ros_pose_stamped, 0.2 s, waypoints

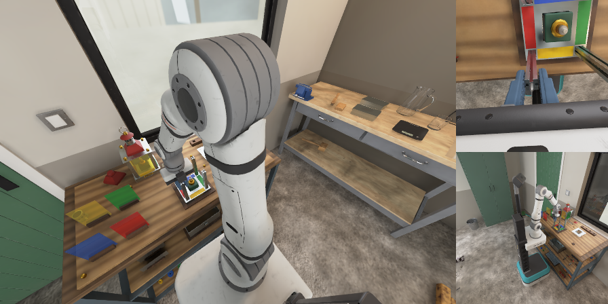R 402 65 155, 1 0 -100, 6 -100 0, 19. Base. Camera -8 105 707, 60 -39 -70, -55 -83 0
pose: {position: {x: 0.4017, y: 0.0652, z: 0.1545}, orientation: {x: -1.000, y: -0.029, z: -0.004, w: 0.002}}
gripper: {position: 0.0187}
base: {forward: 0.0000, left: 0.0000, turn_left: 0.000}

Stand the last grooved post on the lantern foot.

pose: {position: {x: 0.4019, y: 0.0655, z: 0.1544}, orientation: {x: -1.000, y: -0.029, z: -0.002, w: 0.002}}
gripper: {position: 0.0278}
base: {forward: -0.0002, left: 0.0000, turn_left: -0.001}
